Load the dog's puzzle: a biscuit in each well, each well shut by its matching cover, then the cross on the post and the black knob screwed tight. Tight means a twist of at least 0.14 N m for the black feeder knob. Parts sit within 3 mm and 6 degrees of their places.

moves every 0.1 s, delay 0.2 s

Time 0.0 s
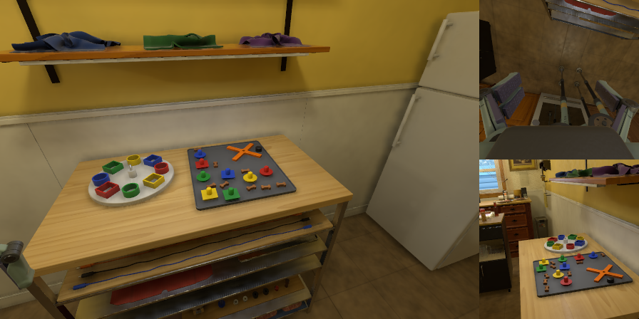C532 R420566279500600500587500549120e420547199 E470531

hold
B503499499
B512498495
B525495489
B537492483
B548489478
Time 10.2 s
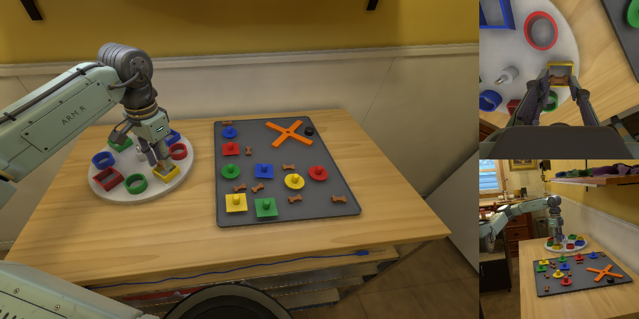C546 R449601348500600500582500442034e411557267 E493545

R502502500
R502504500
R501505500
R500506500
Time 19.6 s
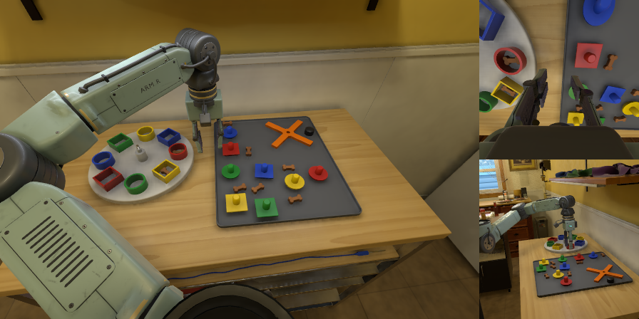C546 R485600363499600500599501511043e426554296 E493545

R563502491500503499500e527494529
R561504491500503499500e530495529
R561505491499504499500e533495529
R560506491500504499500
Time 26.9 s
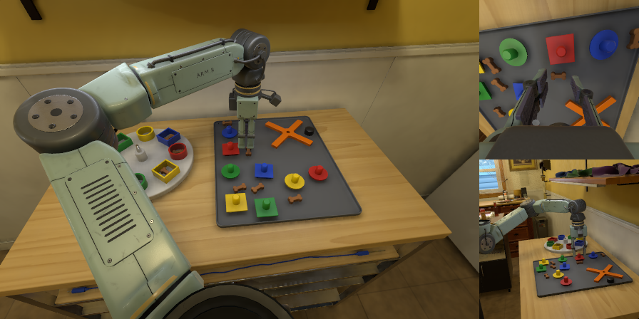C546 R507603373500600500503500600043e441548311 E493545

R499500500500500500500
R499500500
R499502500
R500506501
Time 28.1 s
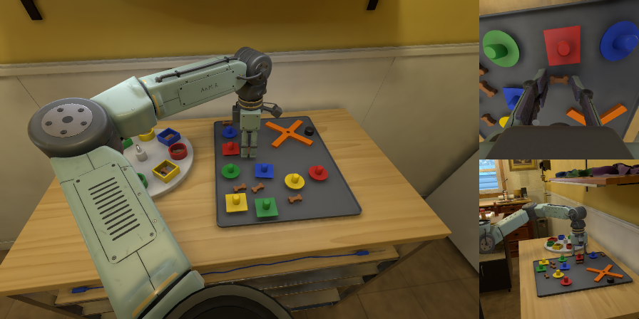C546 R507612373500600500502500600043e440553312 E493545

hold
hold
hold
hold
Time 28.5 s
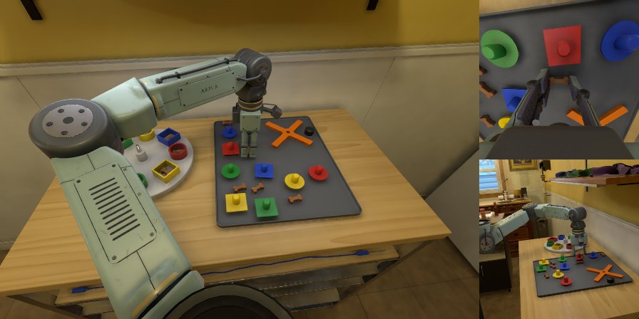C546 R507612373500600500502500600034e440553312 E493545

R500492500
R499483500e502489498
R492474502
R482471503500499500500
R466479506500498500500
R452489509500497500500e484498483
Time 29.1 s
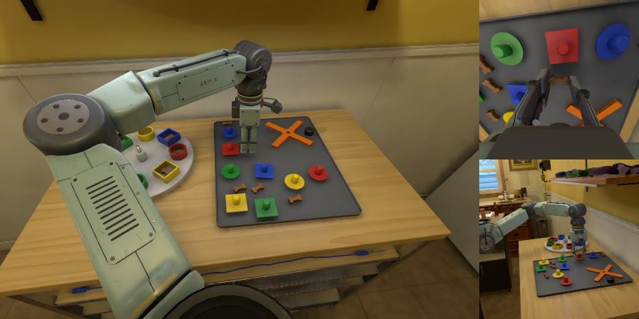C546 R505605373500600500502500600034e439550310 E493545

R442496512500496500500e482501481
R437499512500496500500e482503482
R436500512500496500500e484504484
R436500512500496500500
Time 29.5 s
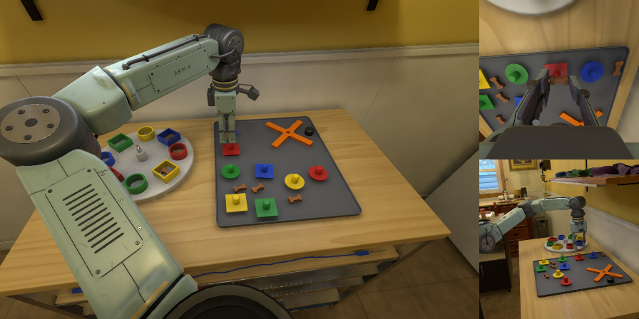C546 R485600377500600500497500600034e432549302 E493545

R436500512500495501500
R435501512500495501500
R437501512500496501500e495505495
R437500512500496501500e499501499
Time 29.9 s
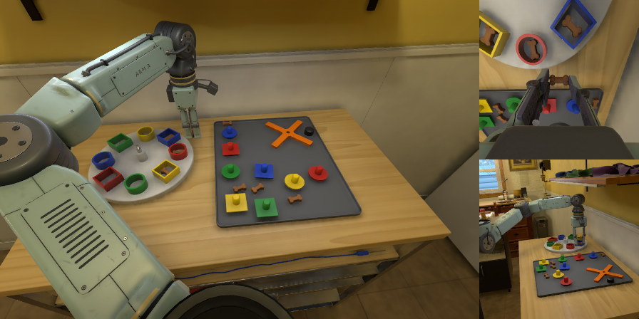C546 R458600382501600500491500600034e427553298 E493545

R440499511500496501500
R445500510500496501500
R460503508
R474504506501499501500
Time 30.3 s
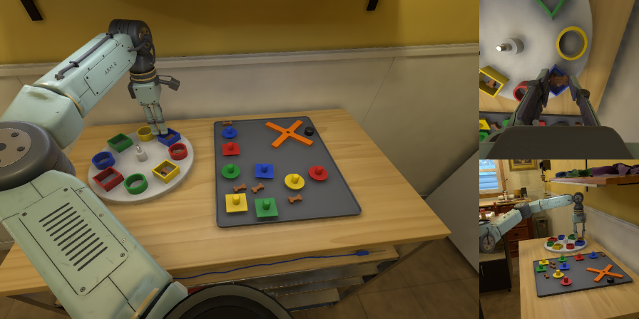C546 R433600387501600499485501599034e427555299 E493545

R489502504
hold
R501500501
hold
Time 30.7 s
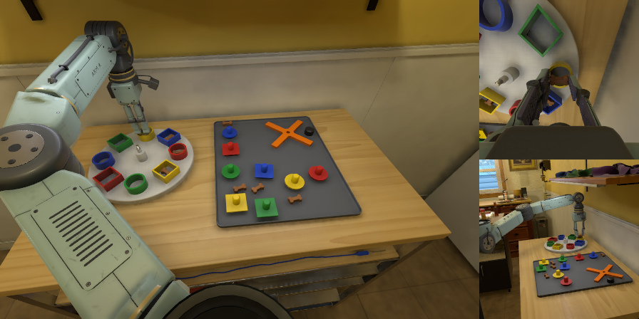C546 R423601389500600500484500599034e428556300 E493545

R500501500
R500503500500499500500
R500505501
R501507501
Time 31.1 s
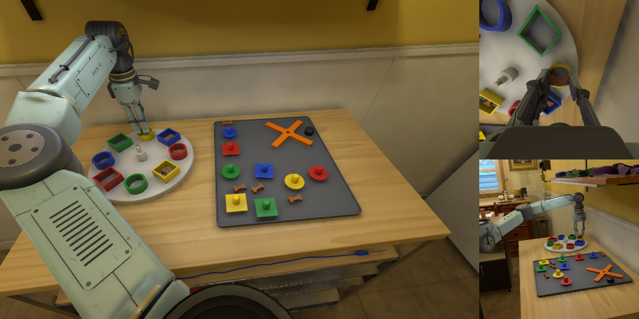C546 R423602389500600500484500599034e428556300 E493545

R501507500500500500508
R500505500
hold
R500500500
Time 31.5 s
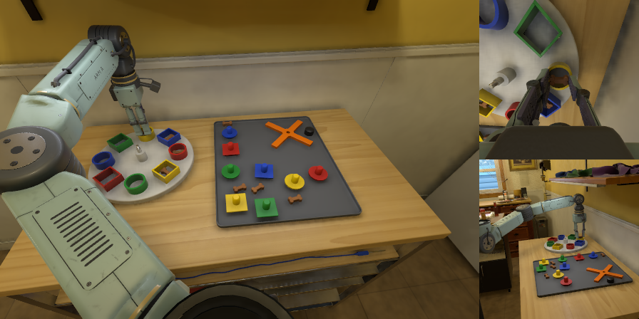C546 R423604389500600500483500599038e427558300 E493545

hold
hold
hold
R507494503500505500500e504494502
R517488506500512500500e508490506
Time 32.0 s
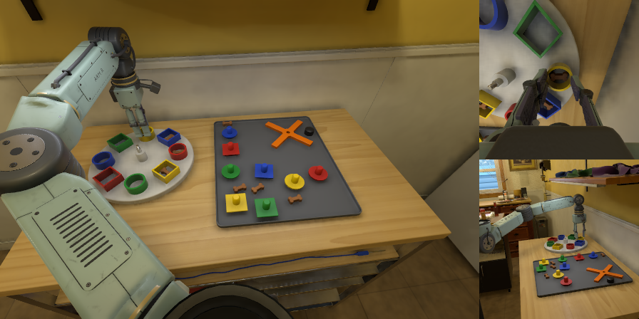C546 R423605389500600500483500599043e427558300 E493545

R533488510500523500500
R545493514500532500500
R555498518500539500500
R558499519500541500500e521501523
